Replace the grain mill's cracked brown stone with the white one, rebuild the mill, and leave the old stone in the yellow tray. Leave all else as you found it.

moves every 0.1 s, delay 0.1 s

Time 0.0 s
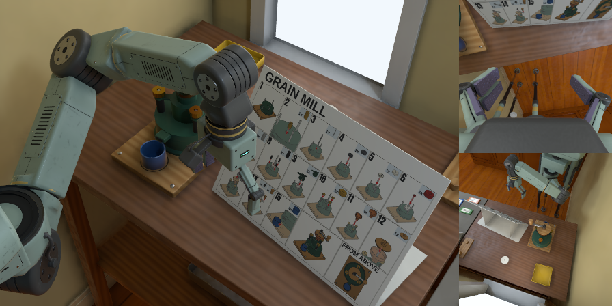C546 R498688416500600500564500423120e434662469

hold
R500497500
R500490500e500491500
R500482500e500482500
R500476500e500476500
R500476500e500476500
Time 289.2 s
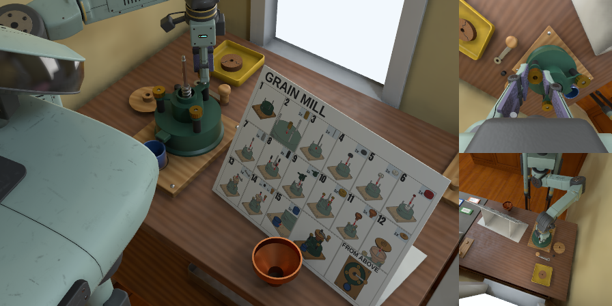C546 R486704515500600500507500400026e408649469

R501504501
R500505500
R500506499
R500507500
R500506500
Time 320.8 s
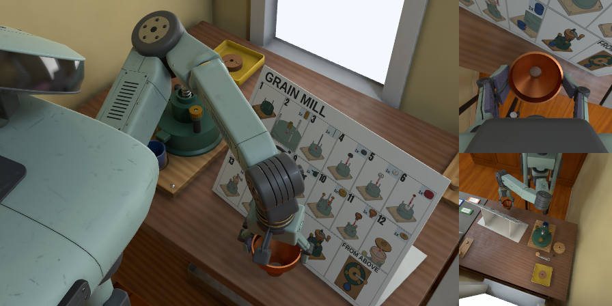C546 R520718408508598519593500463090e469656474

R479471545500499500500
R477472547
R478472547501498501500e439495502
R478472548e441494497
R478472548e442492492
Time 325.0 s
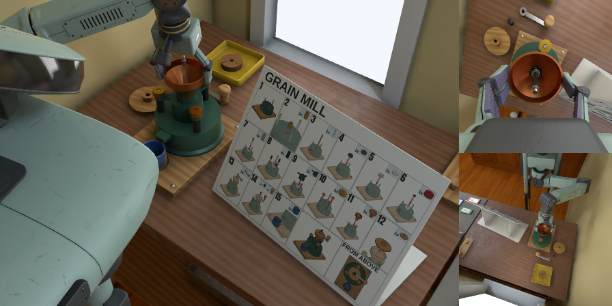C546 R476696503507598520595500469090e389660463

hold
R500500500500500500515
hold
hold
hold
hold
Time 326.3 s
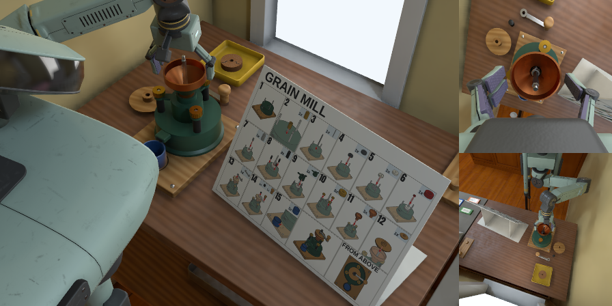C546 R476693503507598520595500469102e389659463

R491470511498494501460
R483477520496489501460
R474492530494484501460
R469507536493480501468
R466520538493478501500
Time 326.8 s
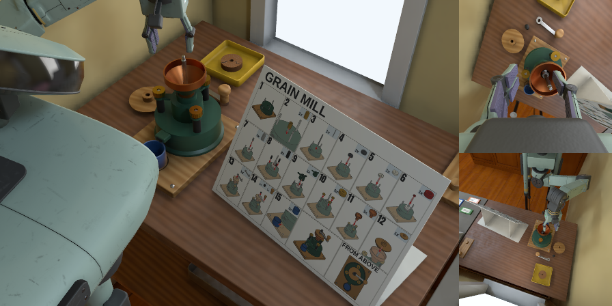C546 R468682512503599514599499486060e392653462

R468527537493479501500
R470534534494481500500
R475540529495483500500
R479547524496486500500
R485550518498490500500
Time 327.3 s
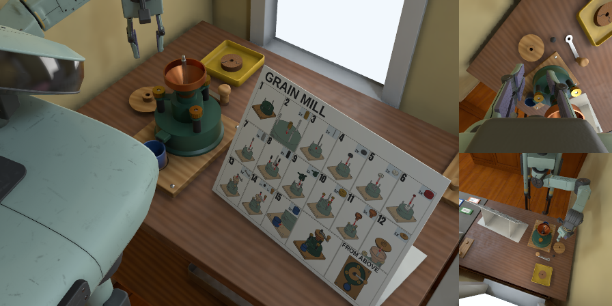C546 R453698529500600502598500520042e392660465

R490551512499493500500
R494549507500496500500
R497537503
R499524501
R500511500
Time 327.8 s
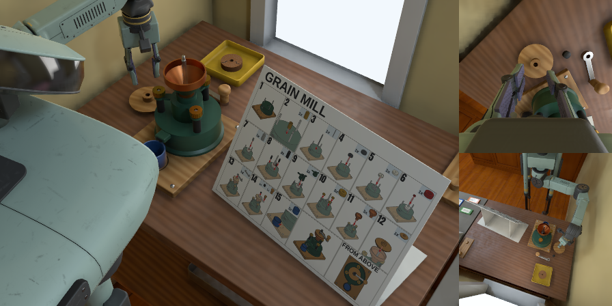C546 R449721534500600500596500529042e389671467

R500505499
hold
hold
R501500500
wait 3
R500508500
R500517501500499499500
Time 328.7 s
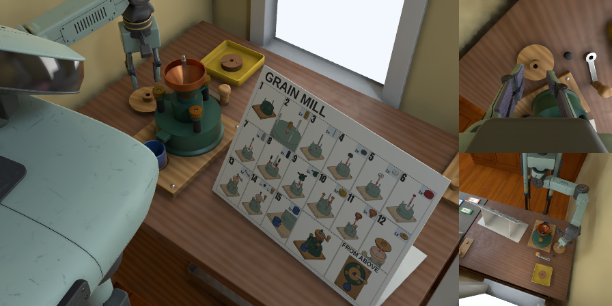C546 R449723534500600500596500529042e389673467

R500527501
R500528501
R501524500
R500517500
R500509499
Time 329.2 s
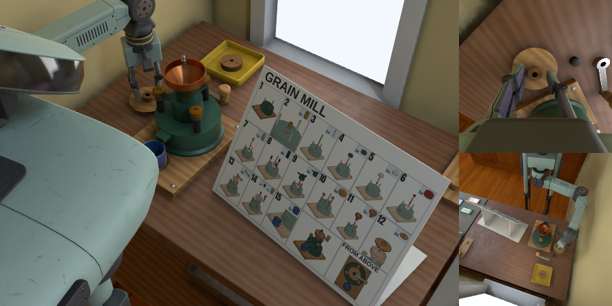C546 R449735534500600500596499529042e388679467

hold
hold
R500500500499500500479
hold
hold
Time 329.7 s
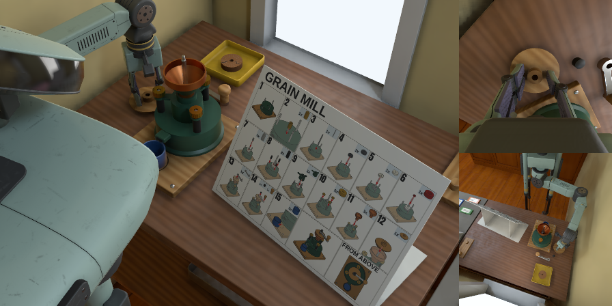C546 R449737534500600500596500529041e388680467

hold
hold
hold
hold
R500499500501500500494
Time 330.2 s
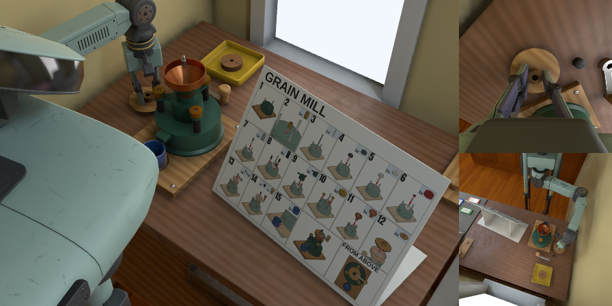C546 R449737534500600499596500529025e388680468

hold
R500500500500500500500
hold
hold
hold
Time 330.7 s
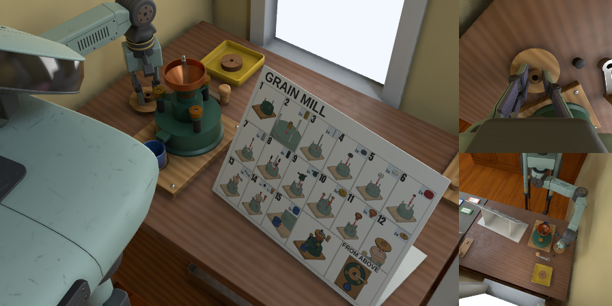C546 R449737534500600500596500529025e388680467

R500493501
R500484501
R500471500
R500462499
R500450500
R500444500
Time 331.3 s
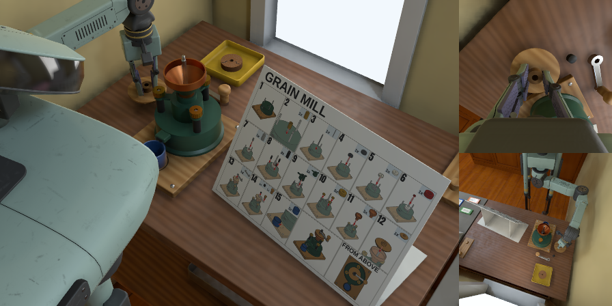C546 R449727534501600500596499529025e388675467

R501440499
R502441497500501500500
R506440493500503500500
R510443488500504501500
R516447482500506501500
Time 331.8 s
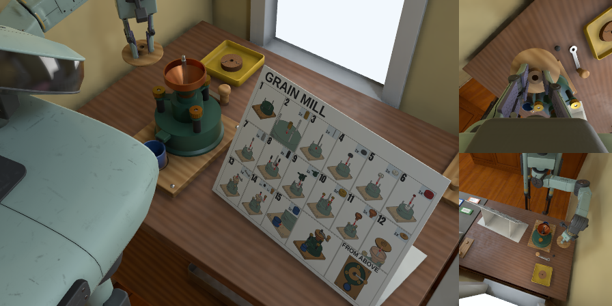C546 R450697533501600500596499528025e393660466

R521452476500508500500
R528460468499510500500
R532467463499512500500
R536476459499513500500
R536484459500513500500
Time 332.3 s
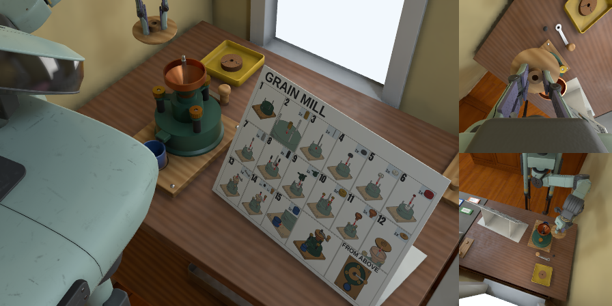C546 R462674519500600500599500513025e399648465

R531494464500512500500
R524503472499509500500
R514512484499505499500
R506516494499502499500
R501512499
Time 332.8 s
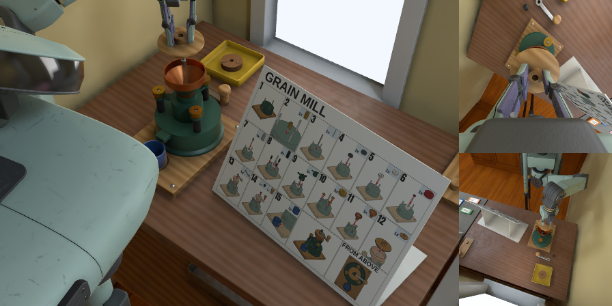C546 R476672503500600500600500495025e402646465

R500506500
hold
hold
hold
R500501500
R500504500
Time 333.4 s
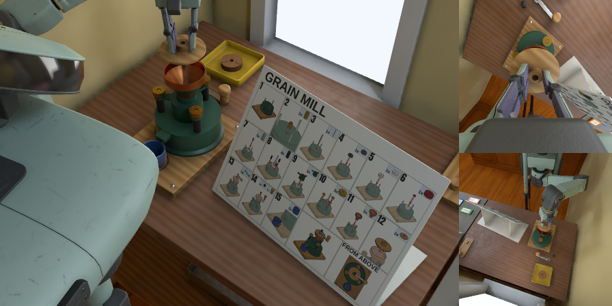C546 R476675503500600500600500495025e401648466

R500505500
hold
R500502499
R500504499
R500506500
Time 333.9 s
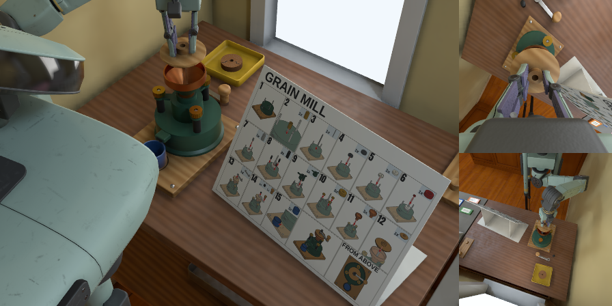C546 R476677503500600500600500495025e400649466

R500506501
R500506500
R500506500
R500506500
R500506500
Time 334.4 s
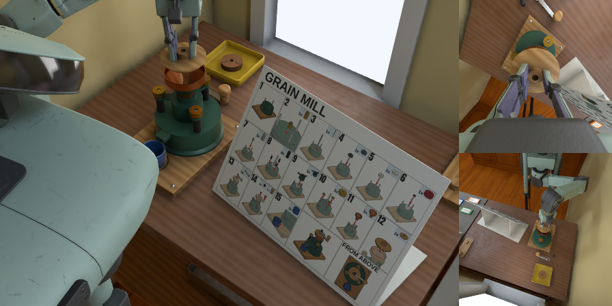C546 R476680503500600500600500495025e399651466

R500506500
R500506500
R500505500
R500505500
R500506500e499499499
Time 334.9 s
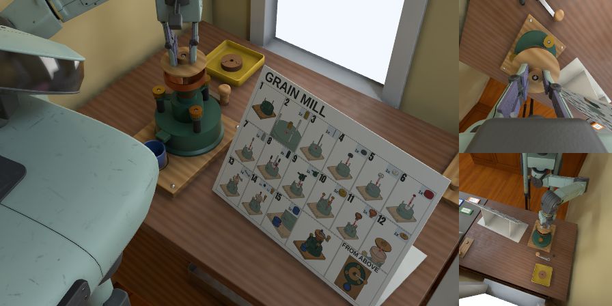C546 R476683503500600500600500495025e399652467

R500506500
R500506500
R500506500
R500506500
R500506500
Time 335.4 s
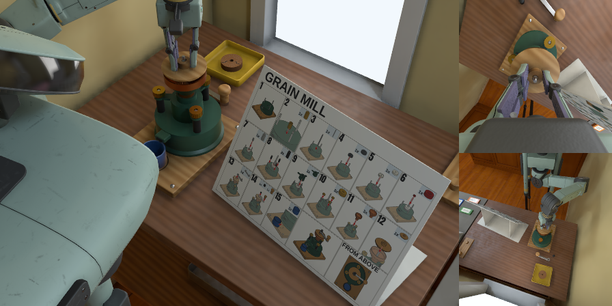C546 R476687503500600500600500495025e398653466

R500506500
R500506500
R500505500
hold
hold
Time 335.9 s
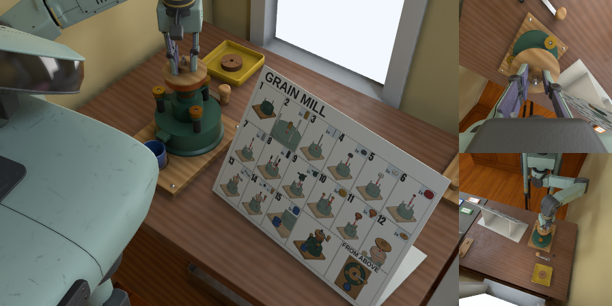C546 R476689503500600500600500495025e397654467

R500500500
hold
hold
hold
R500500500500500500516
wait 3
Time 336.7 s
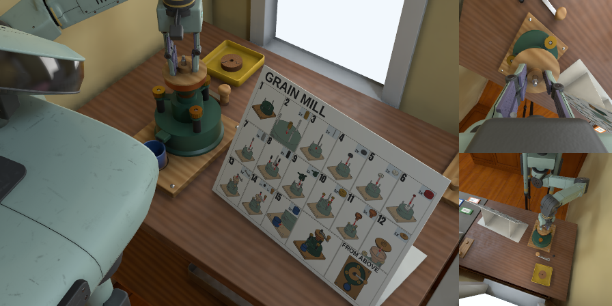C546 R476689503500600500600500495036e397654467

hold
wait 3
R500494500
R500487501500500500488
R501475502500499500500
R502469506500496501500
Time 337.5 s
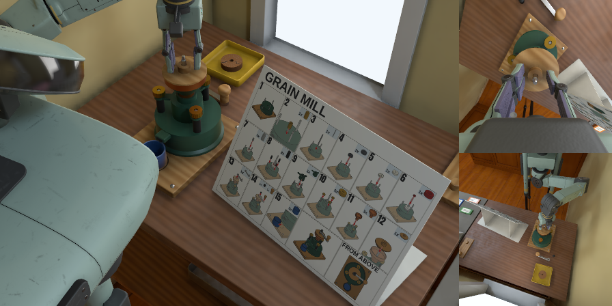C546 R476687503500600500600500495041e398653467

R505473516500490501500
R508487527500483500500
R512506538500476500500
R513521544501471500500
R514532545501471500500
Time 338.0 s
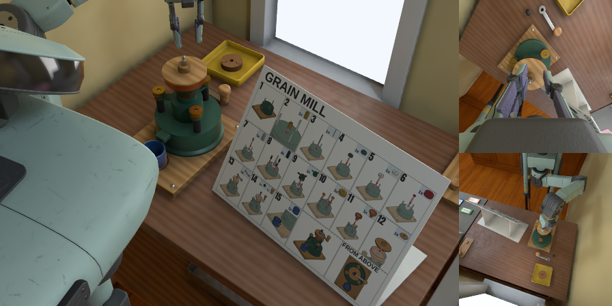C546 R479678513500600499598500517029e407648469

R513538543501472500500
R512544539501475500500
R510549535501478500500
R508553528501482500500
R506555522501486500500
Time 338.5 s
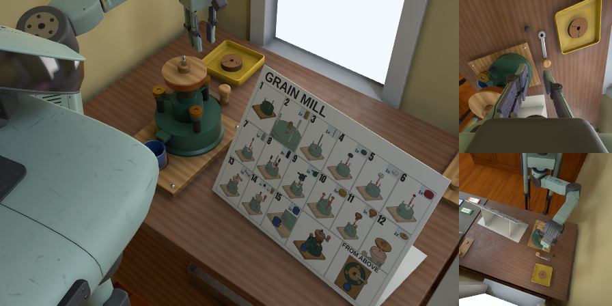C546 R485697534500600499581501559029e419656476

R505555515501490500500
R503553510501493500500
R501542505
R500526501
R500513500
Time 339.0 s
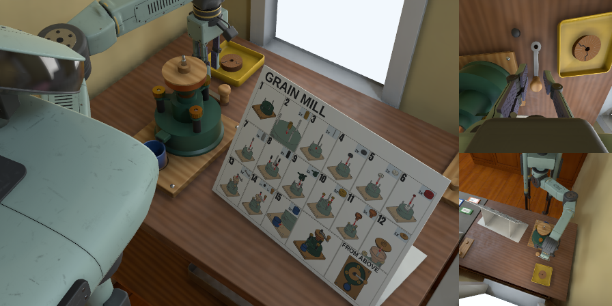C546 R487723541499600499570501572029e421668480

R500506500
hold
hold
hold
R500508500
R500517500
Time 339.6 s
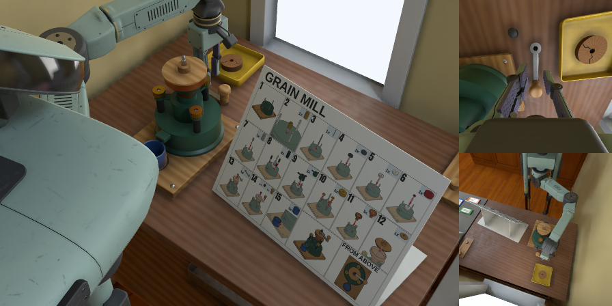C546 R487726541500600500570500572029e421670481

R500526500
R500529500
R500525500
R500518500
R500508500
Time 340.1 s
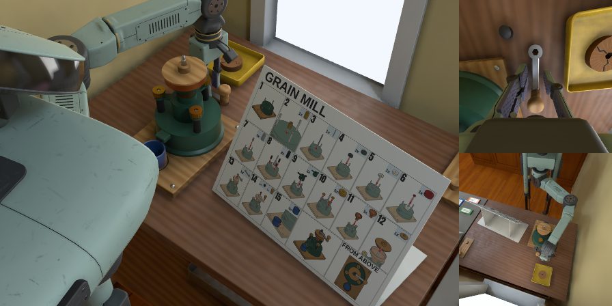C546 R487738541500600499570501572029e420675481

hold
R500500500
R500500500501500500478
hold
hold
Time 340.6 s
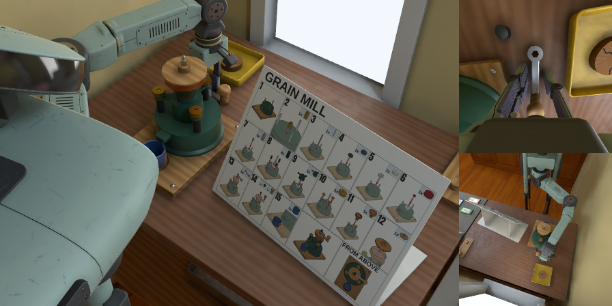C546 R487740541500600500570500572028e419676481

hold
hold
hold
hold
hold
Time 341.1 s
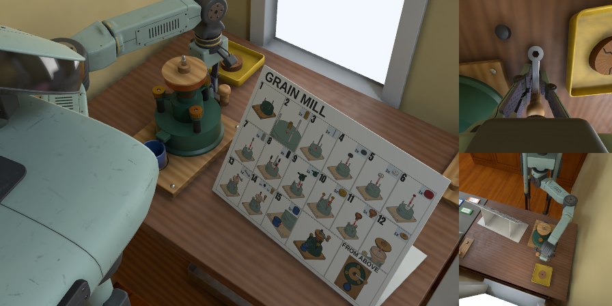C546 R487740541500600501570500572014e419676481

hold
hold
R500494500
R500486500
R500475500
R500465499
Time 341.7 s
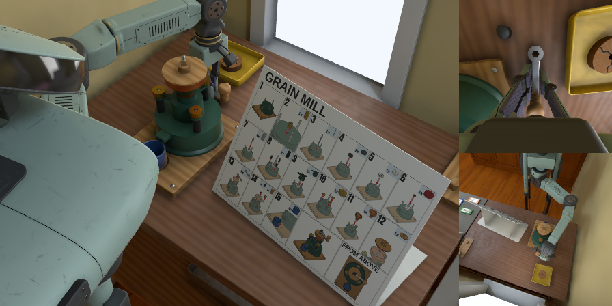C546 R488738541500600501570500572013e419675481

R500455495500499500500
R499449491
R498446486499499500500
R499447482499499500500
R499450476
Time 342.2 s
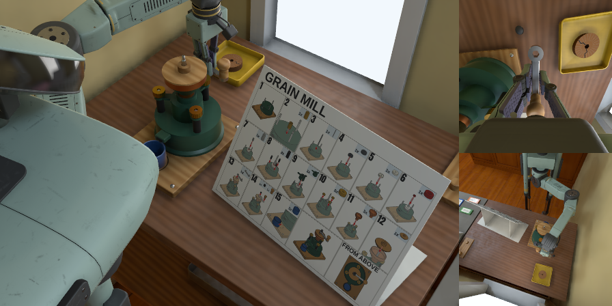C546 R487715538500600501569500572013e419664479

R498452472500498500500
R497456467500497500500
R496459463499497500500
R497463459499498500500e485475483
R497464456499497500500
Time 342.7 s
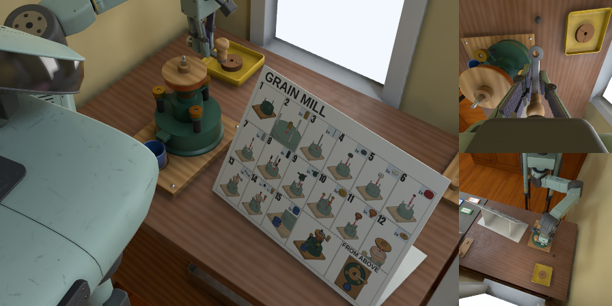C546 R486692523500600501566499575013e413651472

R496467456499497500500
R496470456499497500500e487488487
R497478462499497500500e489499494
R498488471e492503497
R499501483
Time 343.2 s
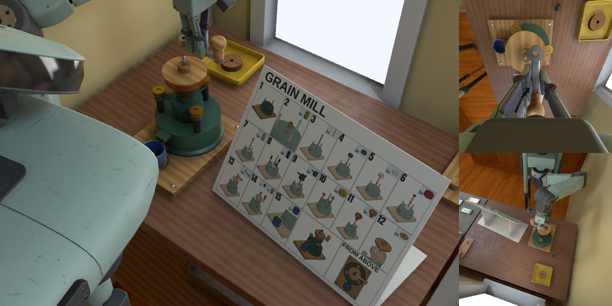C546 R484676501500600501563499578013e406643465

R499510492499499500500
R500510497
hold
hold
hold
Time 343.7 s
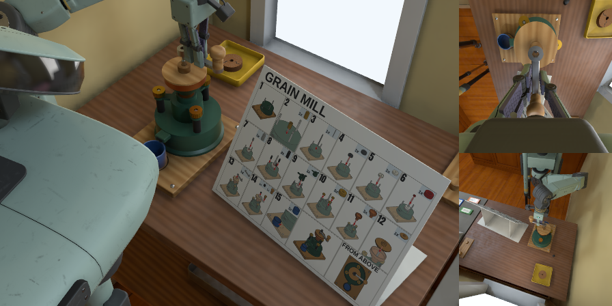C546 R484678496500600500562500579013e404644465

R499501500
R499503500
R500504501
hold
R500502500
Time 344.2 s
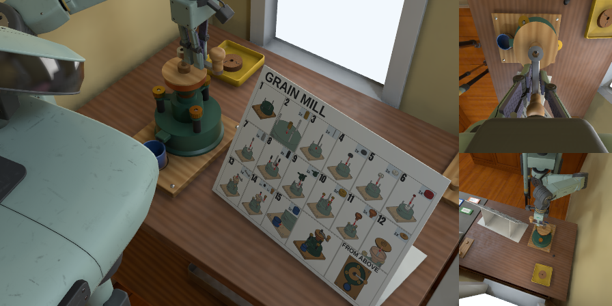C546 R484680496500600500561500579013e403645465

R500503499
R500505499
R500506500
R500506500
R500505500
